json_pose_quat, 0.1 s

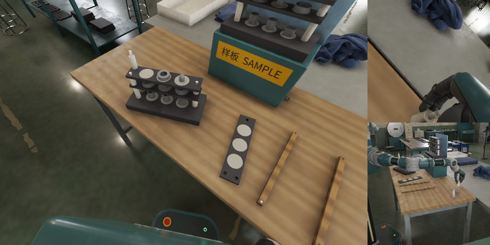R 516 -644 67, -2 1 -100, 96 -26 -2, 12, tips 15 33 124, 24 59 125, 6 60 125, -10 40 60, -21 39 55. Base. Camera 122 5 504, 54 10 -83, 17 -99 -1
{"arm": {"position": [0.516, -0.644, 0.067], "rotation": [0.009, -0.795, -0.607, 0.007], "gripper": 0.012, "thumb": [0.015, 0.033, 0.124], "index": [0.024, 0.059, 0.125], "middle": [0.006, 0.060, 0.125], "ring": [-0.010, 0.040, 0.060], "little": [-0.021, 0.039, 0.055]}, "base": [0.000, 0.000, 0.000]}

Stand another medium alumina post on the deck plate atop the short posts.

{"arm": {"position": [0.509, -0.598, 0.091], "rotation": [0.009, -0.781, -0.624, 0.007], "gripper": 0.000, "thumb": [0.016, 0.046, 0.120], "index": [0.023, 0.053, 0.122], "middle": [0.006, 0.053, 0.122], "ring": [-0.010, 0.041, 0.057], "little": [-0.021, 0.040, 0.053]}}
